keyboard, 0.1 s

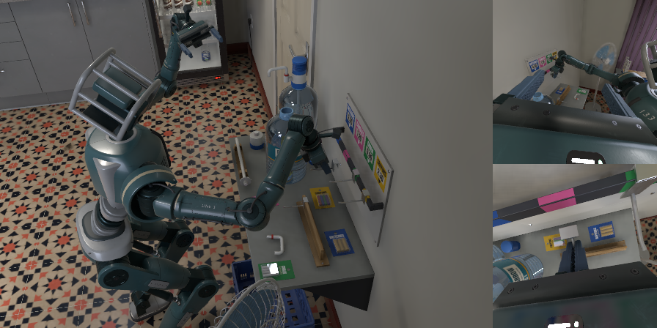R 208 1016 1154, 43 90 6, 13 0 -99, 3. L -182 744 1514, 48 7 -88, -86 22 -45, 110. Base. Camera 1264, -3 65 76, 100 5 0

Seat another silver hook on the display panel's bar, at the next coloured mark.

R> d3 r13 w1 x3
